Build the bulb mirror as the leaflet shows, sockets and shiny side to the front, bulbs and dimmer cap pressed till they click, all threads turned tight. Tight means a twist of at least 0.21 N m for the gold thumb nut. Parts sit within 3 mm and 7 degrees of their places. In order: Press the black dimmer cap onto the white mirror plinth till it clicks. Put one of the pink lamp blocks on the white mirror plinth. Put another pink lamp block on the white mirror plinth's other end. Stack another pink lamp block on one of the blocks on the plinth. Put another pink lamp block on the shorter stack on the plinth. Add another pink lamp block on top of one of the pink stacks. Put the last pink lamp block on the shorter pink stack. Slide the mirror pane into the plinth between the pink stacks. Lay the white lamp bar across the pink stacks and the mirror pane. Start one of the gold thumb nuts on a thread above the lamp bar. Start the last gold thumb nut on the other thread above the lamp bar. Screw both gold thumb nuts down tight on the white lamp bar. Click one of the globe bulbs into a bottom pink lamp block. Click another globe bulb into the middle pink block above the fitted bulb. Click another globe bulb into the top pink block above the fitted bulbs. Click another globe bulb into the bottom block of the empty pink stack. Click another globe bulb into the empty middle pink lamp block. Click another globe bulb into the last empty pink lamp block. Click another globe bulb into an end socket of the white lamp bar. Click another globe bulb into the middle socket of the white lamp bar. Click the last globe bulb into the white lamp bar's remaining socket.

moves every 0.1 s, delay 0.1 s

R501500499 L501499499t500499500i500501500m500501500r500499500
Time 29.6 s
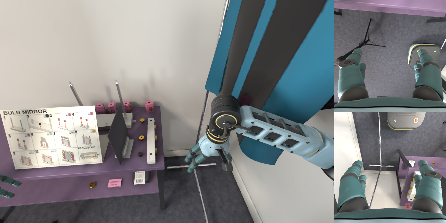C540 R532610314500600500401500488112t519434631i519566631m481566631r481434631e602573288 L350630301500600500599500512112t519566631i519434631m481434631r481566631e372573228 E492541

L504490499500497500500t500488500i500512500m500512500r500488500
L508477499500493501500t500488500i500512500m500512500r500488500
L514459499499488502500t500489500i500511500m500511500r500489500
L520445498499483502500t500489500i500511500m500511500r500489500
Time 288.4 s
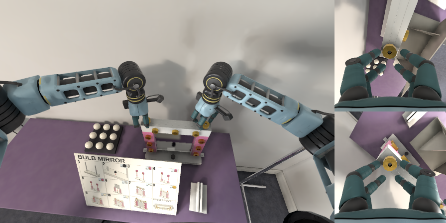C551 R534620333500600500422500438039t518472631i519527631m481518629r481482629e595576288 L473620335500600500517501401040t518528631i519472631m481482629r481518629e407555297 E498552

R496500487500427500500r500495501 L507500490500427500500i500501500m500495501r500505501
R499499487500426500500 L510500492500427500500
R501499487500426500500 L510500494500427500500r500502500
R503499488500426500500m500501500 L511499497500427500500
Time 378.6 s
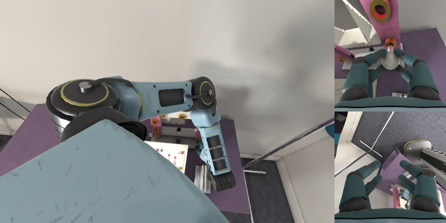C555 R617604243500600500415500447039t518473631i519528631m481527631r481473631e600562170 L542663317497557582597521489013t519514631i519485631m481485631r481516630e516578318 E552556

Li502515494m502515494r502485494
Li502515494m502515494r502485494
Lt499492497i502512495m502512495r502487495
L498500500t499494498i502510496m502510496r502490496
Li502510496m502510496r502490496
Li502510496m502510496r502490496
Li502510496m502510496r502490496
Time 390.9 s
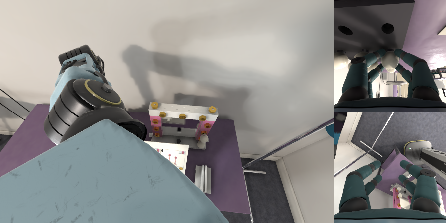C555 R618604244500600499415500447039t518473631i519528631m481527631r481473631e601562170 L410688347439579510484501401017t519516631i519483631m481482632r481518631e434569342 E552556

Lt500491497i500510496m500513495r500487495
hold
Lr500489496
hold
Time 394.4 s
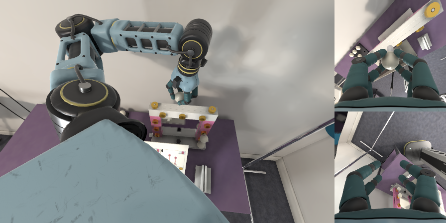C555 R618604243500600499415500447039t518473631i519528631m481527631r481473631e600562170 L512599333493599512570513430013t519514631i519485630m481484631r481516630e444554349 E552556

L555521447524488488500e605505501
L552525447525487487500e611493487
L547533451527486486500e612485471
L542543457527486486500e607483455
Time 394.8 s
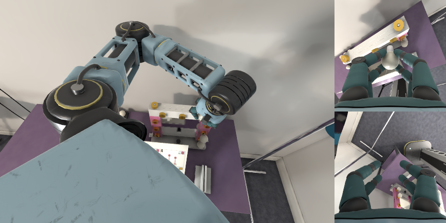C555 R618604243500600499415500447039t518473631i519528631m481527631r481473631e600562170 L530605318500594535581521445013t519514631i519485630m481484631r481516630e479557350 E552556

L531555470527485486500e592489446
L519564484525484487500e576498439
L505565499521485489500e552511448
L496561509516487491500e530524462
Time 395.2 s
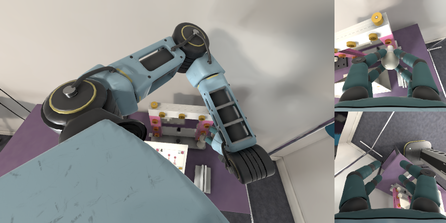C555 R617604243500600500415500447039t518473631i519528631m481527631r481473631e600562170 L543623305504574567593521471013t519514631i519485630m481484631r481516630e512553333 E552556

L491549513511490493500
L490537512507492496500
L493521507504496497500
L496510503
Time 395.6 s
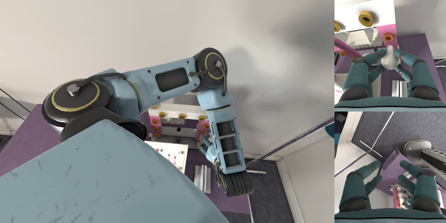C555 R617604244500600500415500447039t518473631i519528631m481527631r481473631e600562170 L542642309500562579598517487013t519514631i519485630m481484631r481516630e519562322 E552556

hold
hold
hold
hold
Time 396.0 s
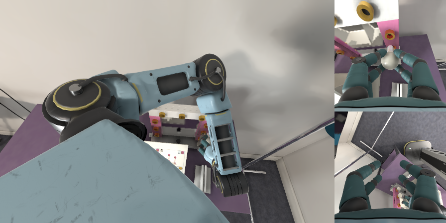C555 R617604243500600500415500447039t518473631i519528631m481527631r481473631e600562170 L542644310499561580598515489013t519514631i519485630m481484631r481516630e519564322 E552556

hold
hold
L498500500
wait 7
L499499509
L499499517500501500500
L499499522
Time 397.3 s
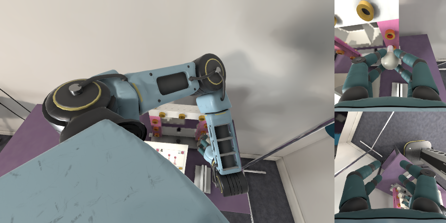C555 R617604243500600500415500447039t518473631i519528631m481527631r481473631e600562170 L541644310499561580598516489013t519514631i519485630m481484631r481516630e519563322 E552556

L499498520501501500500
L499499516
L499499511
L499499507
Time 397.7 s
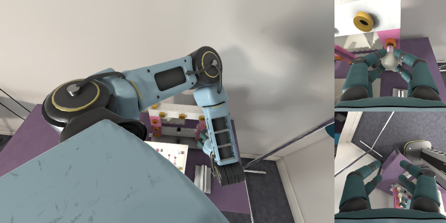C555 R617604243500600500415500447039t518473631i519528631m481527631r481473631e600562170 L542644317500560580598516488013t519514631i519485630m481484631r481516630e517561325 E552556

L499499503
hold
hold
L499500504t500488495i501517492m501519492r501481491
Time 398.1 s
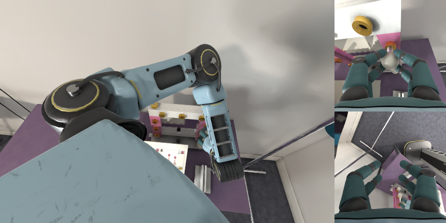C555 R617604243500600500415499447039t518473631i519528631m481527631r481473631e600562170 L542644319500560580598516488013t519514631i519485630m481484631r481516630e516560326 E552556

L499500507t500481490i501528484m501530484r501470483
L500500509t500477488i501532480m501534480r500466479
L499500508i501532480m501534479
L499500507t499480490r501466479
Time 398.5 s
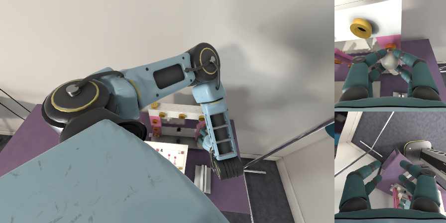C555 R617604243500600500415500447039t518473631i519528631m481527631r481473631e600562170 L542644321500560580598516488009t520512629i519486629m481485630r481515630e516560327 E552556

L499501509
L500501510i501532481m501533480r501466479
L500501511
Lt499480489m500534479r500467480
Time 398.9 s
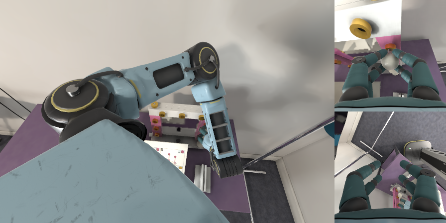C555 R617604244500600500415500447039t518473631i519528631m481527631r481473631e600562172 L542644322500560580598516488009t520512629i519487629m481486630r481515630e516560329 E552556

L500502511
hold
L499501511
hold
hold
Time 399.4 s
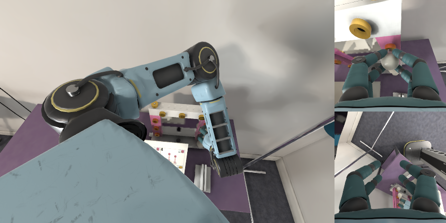C555 R618604245500600500415500447039t518473631i519528631m481527631r481473631e600562173 L543644323500560580598516488008t520511629i519487629m481486630r481515630e516560330 E552556

L499500504
L498499499
L498499498
hold
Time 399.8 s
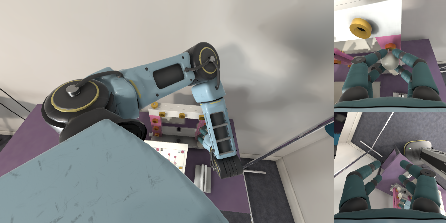C555 R617604244500600500415499447039t518473631i519528631m481527631r481473631e600562172 L542644321500560580598516488008t520511629i519487629m481486630r481515630e516560328 E552556

hold
hold
L498499500t499490496i500517492m500519492r500482492
L498500501t499500500i500500499m500500499r500501500
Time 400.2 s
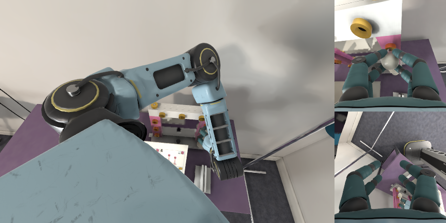C555 R617604243500600500415500447039t518473631i519528631m481527631r481473631e600562170 L542644320500560580598516488009t520511629i519486629m481486630r481515630e516560327 E552556

Lt500502500i500498500m500498500r500502500
Lt500503500i500496500m500496500r500504500
Lt500511500i500490500m500489500r500510500
Lt499514501i500487501m500488500r500512500
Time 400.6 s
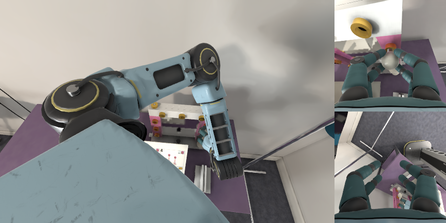C555 R617604243500600500415500447039t518473631i519528631m481527631r481473631e600562170 L542644321500560580598516488016t520515629i519483630m481482631r481519630e516560327 E552556

Li500490501
Lt499505501i500496501m500496500r500503500
Lt499501501m500499500r500500501
Lm500501501
Lm500501500
Lt500495500i500505500m500505500r500495500
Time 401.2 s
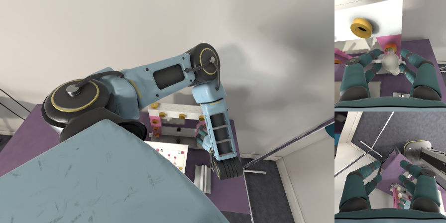C555 R617604243500600500415500447039t518473631i519528631m481527631r481473631e600562170 L542644321500560580598516488039t519528631i519473631m481472631r481528631e516560327 E552556

L499502499m500505500
L499504499t500495500i500505500m500505500r500495500
Lt500495500i500505500m500505500r500495500
Lt500495500i500504500m500505500r500495500
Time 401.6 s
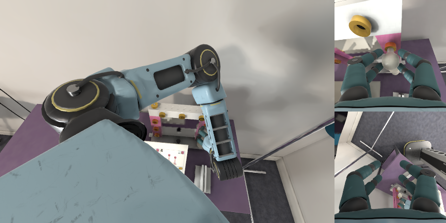C555 R617604243500600500415500447039t518473631i519528631m481527631r481473631e600562170 L542645320500560580598516488028t519522631i519478631m481477631r481523631e516561327 E552556

L499500500t500495500i500504500m500505500r500495500
Lt500495500i500504500m500505500r500495500
Lt500495500i500504500m500505500r500495500
Lt500501500i500499500m500501500r500495500
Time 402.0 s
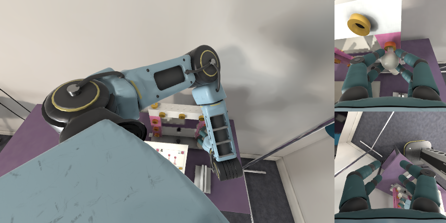C555 R617604243500600500415500447039t518473631i519528631m481527631r481473631e600562170 L542645320500560580598516488019t519517631i519482631m481482631r481518631e516561327 E552556

Lt500497498i500504498m500505498r500495498
Lt500493497i500511496m500511496r500490496
Lt500492497i500513496m500513495r500490495
L499499500i500511496
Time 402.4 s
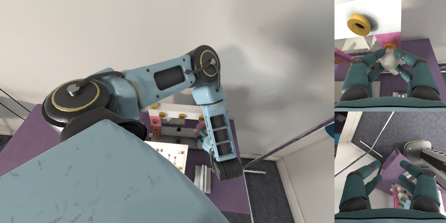C555 R617604243500600500415500447039t518473631i519528631m481527631r481473631e600562170 L542645320500560580598516488017t519516630i519483630m481483631r481515631e516561327 E552556

Lm500511496
Lr500491497
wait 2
L498497502494501501500t500489496i500517493m500517493r500484493
L498496503489501501500t500484493i500524488m500524488r500476488
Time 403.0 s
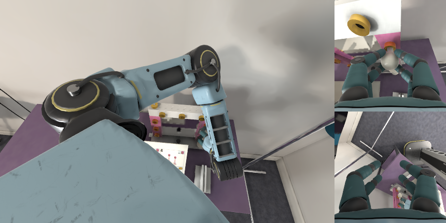C555 R617604243500600500415500447039t518473631i519528631m481527631r481473631e600562170 L542645320500560580598516488016t519516630i519483630m481484630r481515630e516561327 E552556

L499496505489501501500t499483493i500525488m500524488
L499498505492501500500t499484493r500477489
L499499506
L499500507t499482492i500528486m500526486r500474487
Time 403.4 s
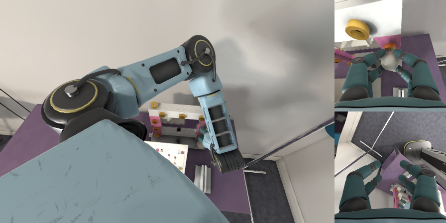C555 R617604243500600500415500447039t518473631i519528631m481527631r481473631e600562170 L542645321500568573598516485014t519514630i519484630m481486630r481514630e513557331 E552556

L500501509t499480491i500531483m500530484r500471484
L500502510t499478489i500534480m500532481r500468481
hold
hold
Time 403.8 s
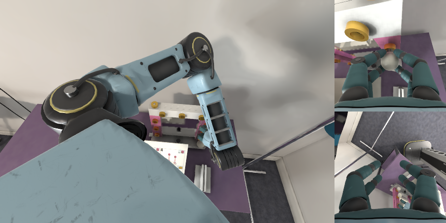C555 R617604244500600500415500447039t518473631i519528631m481527631r481473631e600562172 L542644322501570572598515484013t519514630i519485630m481486630r481513630e512557334 E552556

Li500533480m500532480r500468480
hold
hold
L499500503
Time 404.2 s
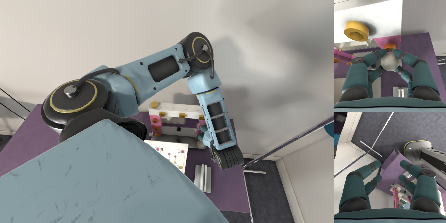C555 R618604244500600500415500447039t518473631i519528631m481527631r481473631e600562172 L543645323501570572598515484013t519514630i519485630m481486630r481513630e512557334 E552556

L498499499
L498499498
hold
hold
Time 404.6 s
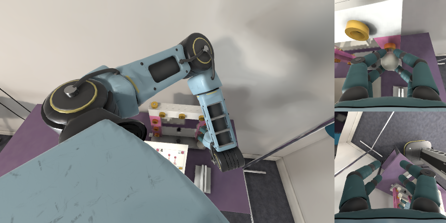C555 R617604244500600499415499447039t518473631i519528631m481527631r481473631e600562171 L542644321501570572598515484013t519514630i519485630m481486630r481513630e512557332 E552556

hold
L498500501t499489495i500518492m500517492r500483492
L499500502t499500500i500500499m500499500r500501500
Lt500502500i500498500m500498500r500502500
